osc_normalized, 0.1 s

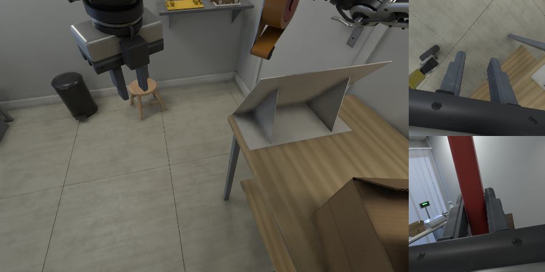R 681 -171 514, 59 73 33, 79 -61 -6, 22. L 430 133 343, 16 14 -98, 67 -74 0, 30. Base. Head 0 49. Camera 119 0 561, 66 0 -75, 0 -100 0

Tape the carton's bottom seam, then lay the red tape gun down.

[0.000, 0.000, 0.000, 0.000, 0.000, 0.000, 0.99, 0.000, 0.000, 0.000, 0.000, 0.000, 0.000, 0.45, -0.001, 0.000, -0.016, 0.000, 0.000]
